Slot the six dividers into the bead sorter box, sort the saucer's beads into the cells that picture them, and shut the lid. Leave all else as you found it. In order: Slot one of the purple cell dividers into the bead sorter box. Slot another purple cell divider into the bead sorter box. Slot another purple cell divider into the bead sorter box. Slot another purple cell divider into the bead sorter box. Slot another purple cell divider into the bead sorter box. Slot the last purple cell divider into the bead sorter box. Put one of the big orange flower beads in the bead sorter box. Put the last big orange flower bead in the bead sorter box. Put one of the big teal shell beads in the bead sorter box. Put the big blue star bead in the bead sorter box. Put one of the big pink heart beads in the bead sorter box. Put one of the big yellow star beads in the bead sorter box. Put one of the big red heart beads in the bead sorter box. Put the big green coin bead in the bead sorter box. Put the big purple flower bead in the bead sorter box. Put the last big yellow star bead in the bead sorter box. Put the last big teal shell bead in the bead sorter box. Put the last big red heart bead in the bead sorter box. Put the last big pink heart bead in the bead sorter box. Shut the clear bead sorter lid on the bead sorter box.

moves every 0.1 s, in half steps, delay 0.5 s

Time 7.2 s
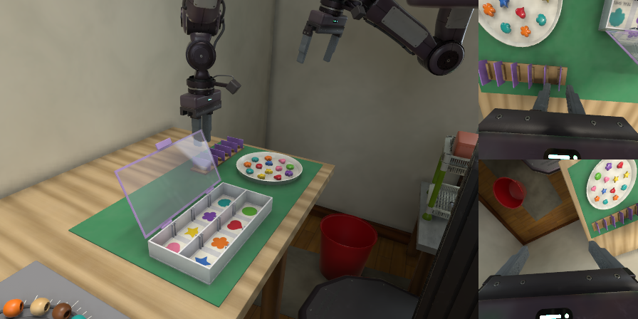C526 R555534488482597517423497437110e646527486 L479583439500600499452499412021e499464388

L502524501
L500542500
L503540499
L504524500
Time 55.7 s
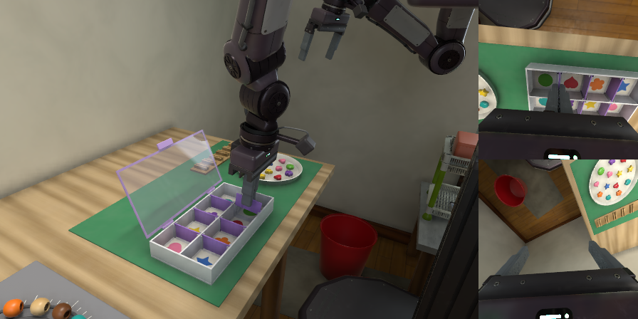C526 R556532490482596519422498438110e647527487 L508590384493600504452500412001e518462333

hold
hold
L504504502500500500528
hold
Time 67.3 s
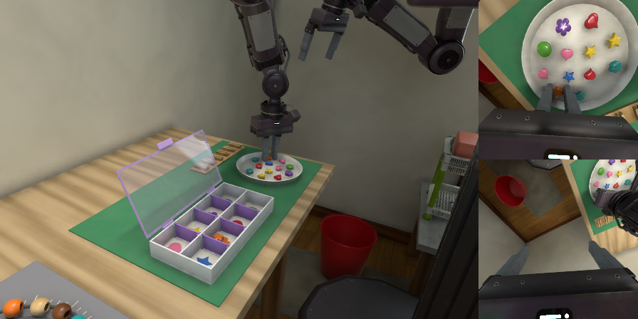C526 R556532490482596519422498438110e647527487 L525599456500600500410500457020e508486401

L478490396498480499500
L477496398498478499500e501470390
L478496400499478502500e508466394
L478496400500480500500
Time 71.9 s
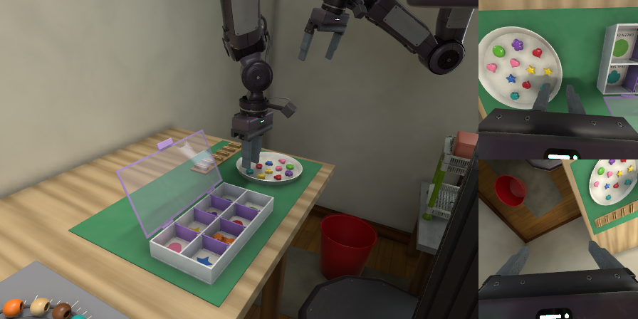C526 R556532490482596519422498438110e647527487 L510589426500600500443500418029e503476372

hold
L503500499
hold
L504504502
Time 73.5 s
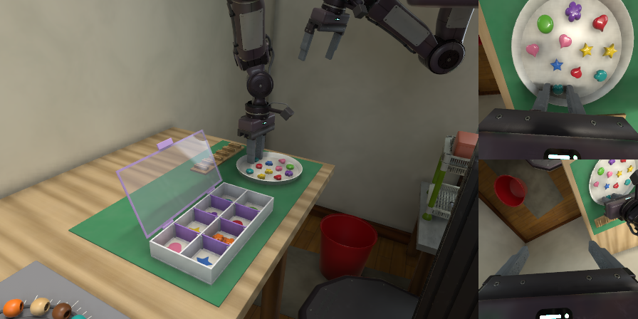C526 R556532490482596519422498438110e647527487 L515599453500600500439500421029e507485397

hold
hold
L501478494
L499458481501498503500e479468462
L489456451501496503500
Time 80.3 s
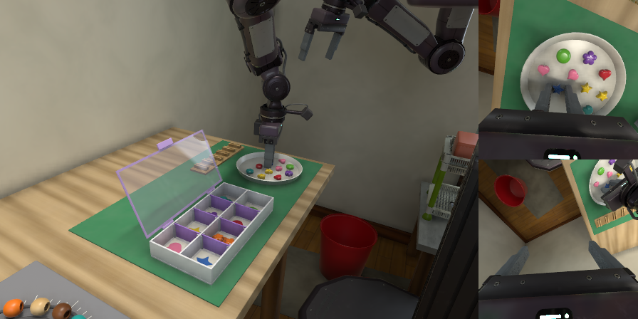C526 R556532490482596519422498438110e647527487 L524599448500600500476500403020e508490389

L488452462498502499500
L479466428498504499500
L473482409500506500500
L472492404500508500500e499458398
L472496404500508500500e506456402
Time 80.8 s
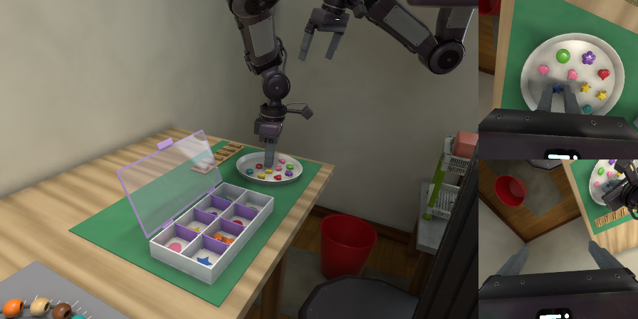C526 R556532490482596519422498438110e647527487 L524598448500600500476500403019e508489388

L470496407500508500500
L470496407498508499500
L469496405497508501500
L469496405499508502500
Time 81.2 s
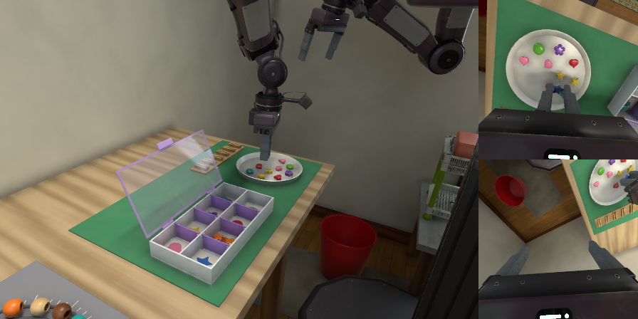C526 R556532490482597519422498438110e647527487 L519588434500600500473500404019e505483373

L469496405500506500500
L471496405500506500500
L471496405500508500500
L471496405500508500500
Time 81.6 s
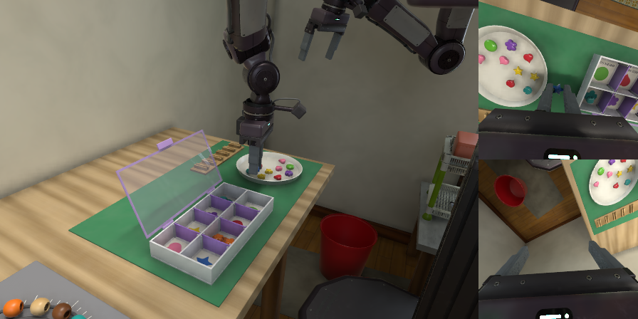C526 R556532490482596519422498438110e647527487 L513588415500600500468500405019e507474354

L469496405500508500500
L469496405499508502500
L471496405499508502500
L471502408500506500500
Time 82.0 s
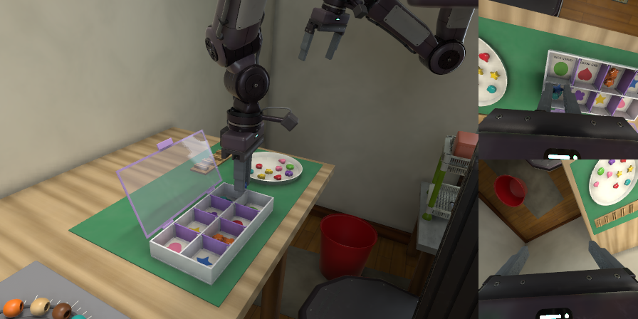C526 R556532489482596519422498438110e647527487 L504586391500600500462500407019e515466338

L473514418500506500500
L484540444
L495560475
L501558494
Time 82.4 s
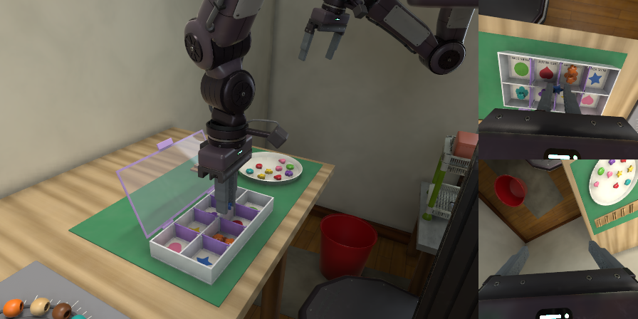C526 R556532490482596519422498438110e647527487 L497585370500600500456500410019e523459328

L502540501500500500510
L504520502
Le484510517
hold
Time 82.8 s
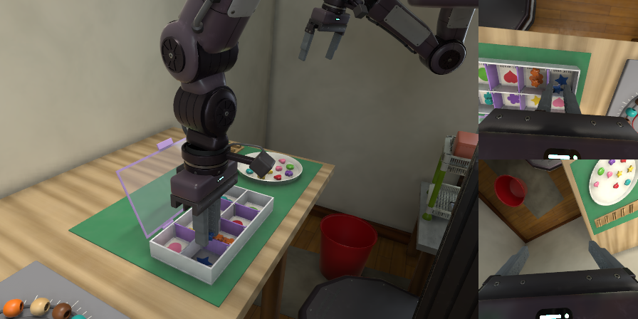C526 R556532489482596519422498438110e647527487 L491588354500600500452500412019e526457325

hold
hold
hold
hold
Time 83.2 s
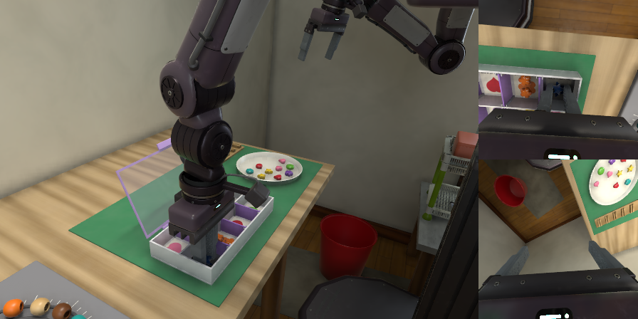C526 R556533490482596519422498438110e647527487 L490599352500600500452500412019e522463329

hold
L506498501
L507498499
hold
hold
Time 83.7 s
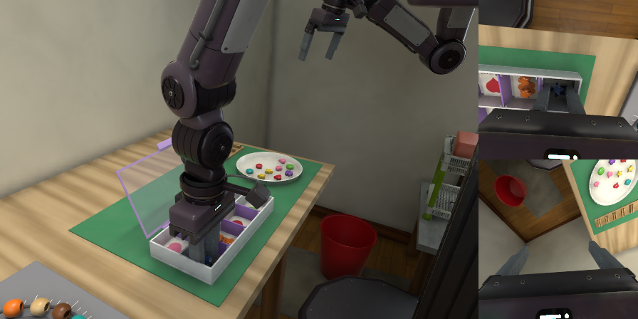C526 R556532490482596519422498438110e647527487 L490599352500600500452500412029e521462330

hold
L502472501
L504444505
L516434529500498500500
L528440558500496500500
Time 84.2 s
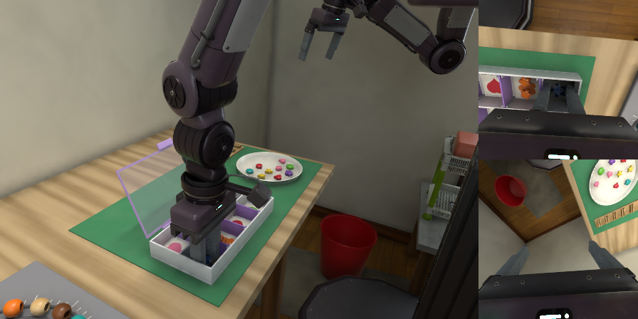C526 R556532490482596519422498438110e647527487 L491599352500600500452500412029e522462330

L536464582498492499500
L539490597498490499500
L540500605500490500500
L544502602500490500500
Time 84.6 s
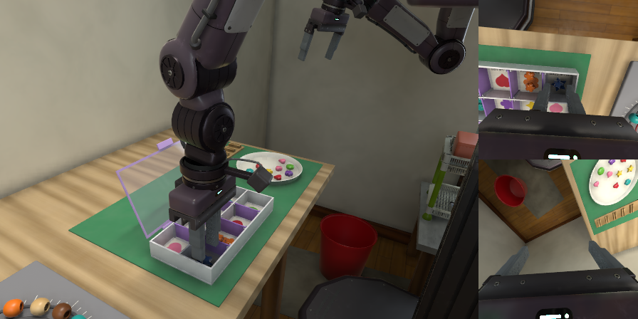C526 R556532490482596519422498438110e647527487 L491591352500600500452500412029e524459327

L545502603500490500500
L546500601500490500500
L545500603500490500500e459532560
L544504602500490500500
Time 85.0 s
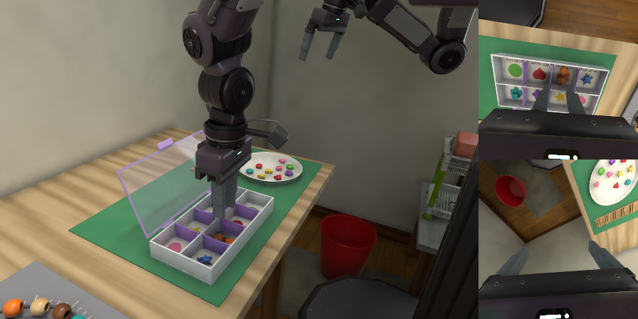C526 R556532490482596519422498438110e647527487 L498584371500600500458500409029e524458327

L544506602500490500500
L547512599501490498500
L551516597500490500500
L552518595500490500500e483536579
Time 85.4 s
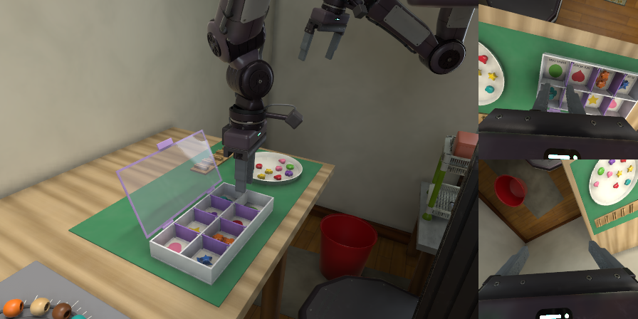C526 R556532490482596519422498438110e647527487 L507584393500600500465500406029e516465336

L552520595500490500500
L550522590500490500500
L545520573500492500500
L531514553500494500500
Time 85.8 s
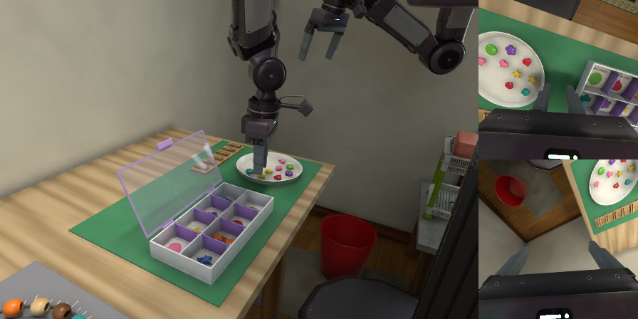C526 R556532490482596519422498438110e647527487 L517586415500600500472500404029e508474354

L519508528
hold
L502500501
hold
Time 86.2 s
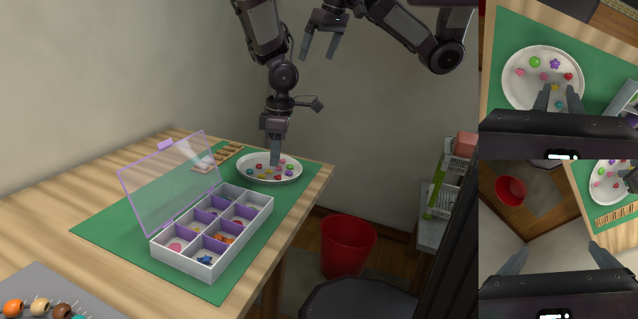C526 R556532490482596519422498438110e647527487 L527591435500600500479500402029e506484375

hold
hold
L502502501
L502502501
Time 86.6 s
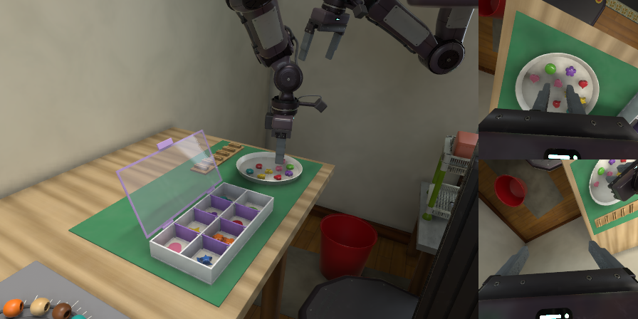C526 R556532490482596519422498438110e647527487 L530592440500600500481500402029e507488382

hold
hold
L502520501
L502536501e512520481
L504534502e514524478
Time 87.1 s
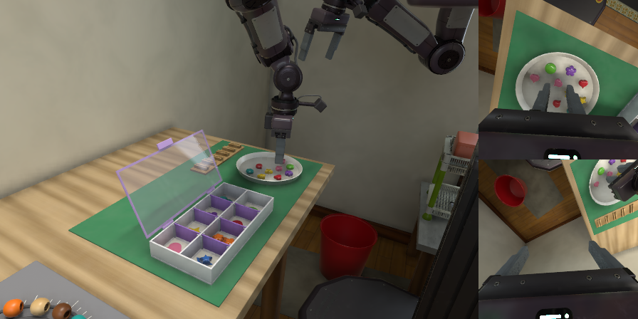C526 R556532490482596519422498438110e647527487 L530592440500600500481500402029e507488382

L504524500e509514478
L504512502
L504504502
hold
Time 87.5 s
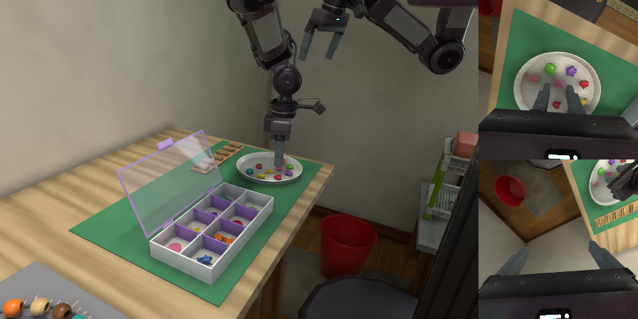C526 R556532490482596519422498438110e647527487 L530595440500600500481500402029e507489382

L502502501500498500471
hold
hold
hold
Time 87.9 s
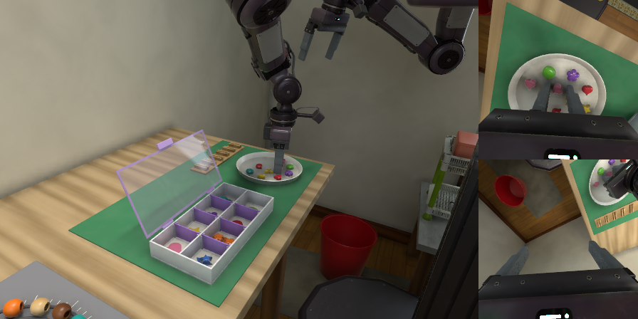C526 R556532490482596519422498438110e647527487 L530599440500600500481500402029e510493381

hold
hold
hold
hold
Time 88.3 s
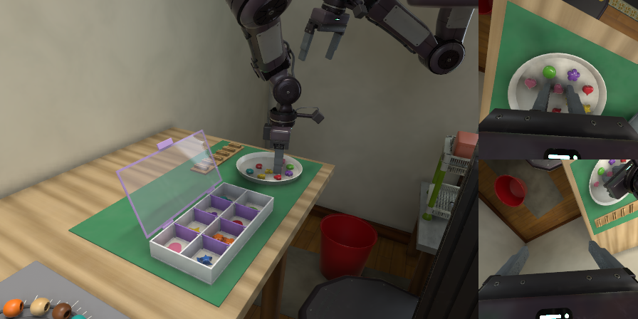C526 R556532490482596519422498438110e647527487 L530599441500600500482500402029e510493381

L499476493
L493452483
L479450455501504503500
L463460424501510503500
L453468412501510503500
L450476410501510503500
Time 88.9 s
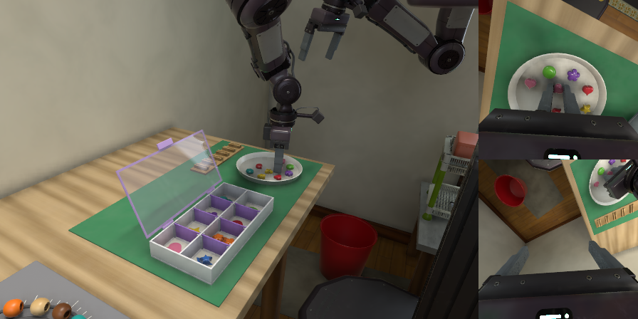C526 R556532490482596519422498438110e647527487 L530599440500600500482500402018e510493381

L446484413500510504500e514440405
L445488415500510504500
L443492416501510503500
L441498415501510503500
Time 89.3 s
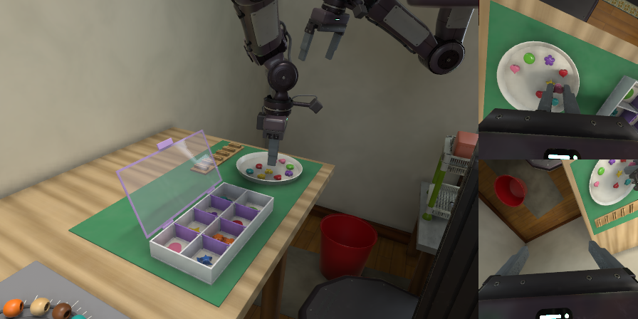C526 R556532490482596519422498438110e647527487 L523588428499600501477501403018e507486368

L437500413500510504500
L439500414500510504500
L438500416500510504500
L437500417501510503500
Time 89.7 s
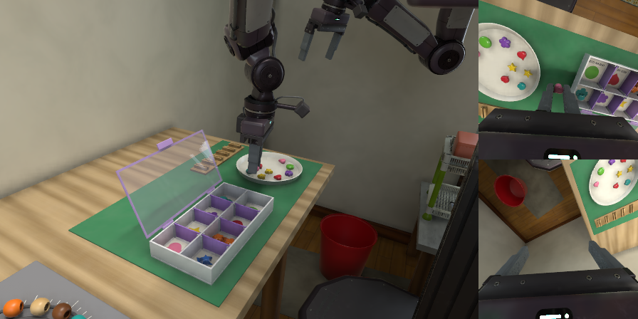C526 R556532490482596519422498438110e647527487 L512585411496600502471501404018e510474349

L437500417501510503500
L440502416500510504500
L442508417500510504500
L445516424501508503500
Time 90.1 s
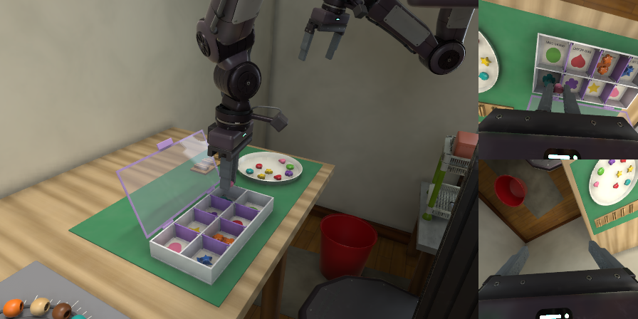C526 R556532489482596519422498438110e647527487 L498584392494600503463500407018e517466336

L463540449501506503500
L483560476
L497558494e471540539
L503544499500500500512
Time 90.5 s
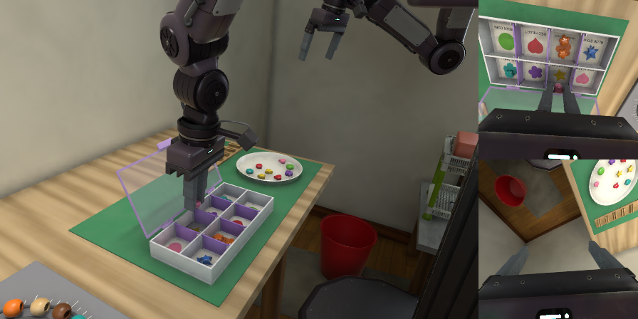C526 R556532490482596519422498438110e647527487 L481585371492600504455500411018e522461329

L504522502
hold
L506500501
hold
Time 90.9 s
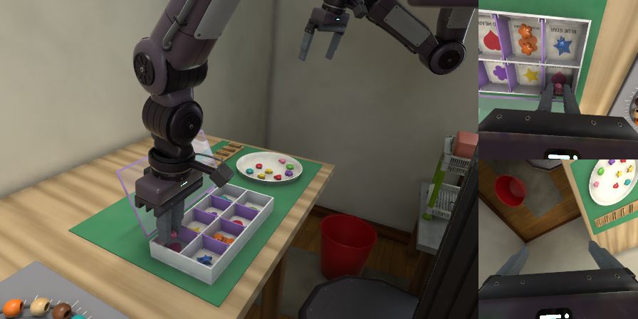C526 R556532489482596519422498438110e647527487 L474593361491599505452500412018e521464331

hold
hold
L504472502
L505444503
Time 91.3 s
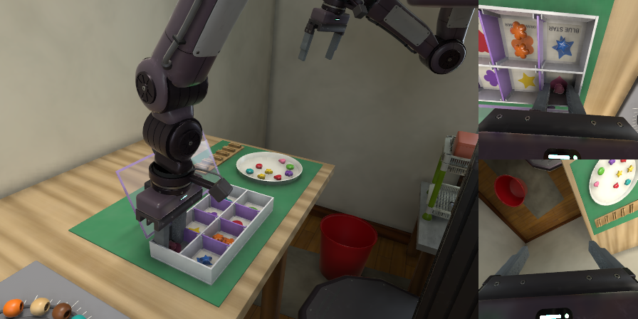C526 R556532490482596519422498438110e647527487 L474599361491599505452500412030e518467334

L513426514
L524424531
L537448558498502499500
L553480580497504496500
L558498592497506496500
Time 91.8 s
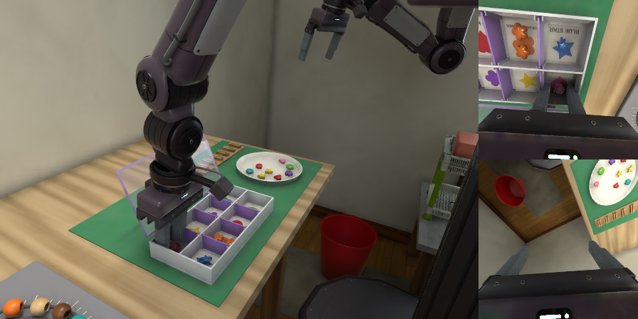C526 R556533490482596519422498438110e647527487 L474597361491599505452500412030e519465333

L560502592497506496500
L562500589497504496500
L562500589497504496500
L562502589499506497500e468524544
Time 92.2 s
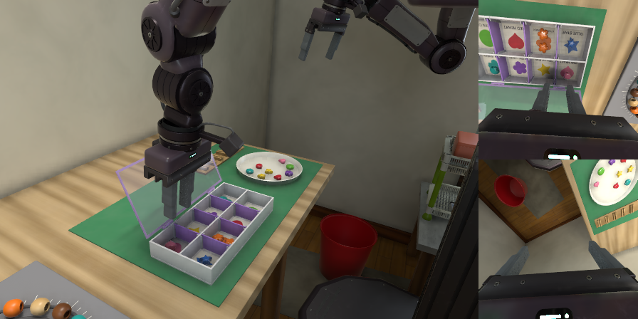C526 R557532489482596519422498438110e647527487 L478582367491599505451500413030e523458327

L562502589499506497500
L559506590497506496500
L560512588497506496500
L560518588497504496500
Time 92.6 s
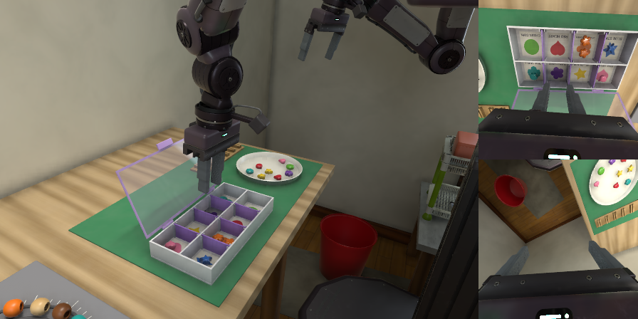C526 R556533490482597519422498438110e647527487 L491581387493600503448499415030e518463333

L561524586497504496500
L560532584497506496500
L556534579499506497500e493536569
L546530563499504497500e498526555
